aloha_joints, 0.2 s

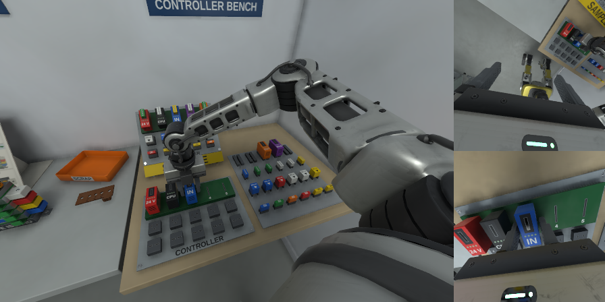R joints 99 33 -119 97 -85 66 79, 452 -148 46, 0 0 -100, -31 -95 0, 40. L joints 158 30 -123 83 -36 106 -136, 364 174 472, 0 0 -100, 0 -100 0, 110. Torso joints 395. Base. Head -36 38. Camera 110 -50 475, 64 -46 -62, -58 -81 0
[2.759, 0.517, -2.147, 1.457, -0.625, 1.845, -2.374, 1.00, 1.724, 0.568, -2.074, 1.690, -1.485, 1.144, 1.385, 0.36, 0.395, 0.000, 0.000, 0.000, -0.623, 0.671]

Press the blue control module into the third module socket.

[2.759, 0.517, -2.147, 1.458, -0.625, 1.845, -2.374, 1.00, 1.724, 0.568, -2.074, 1.690, -1.485, 1.144, 1.385, 0.42, 0.395, 0.000, 0.000, 0.000, -0.623, 0.671]
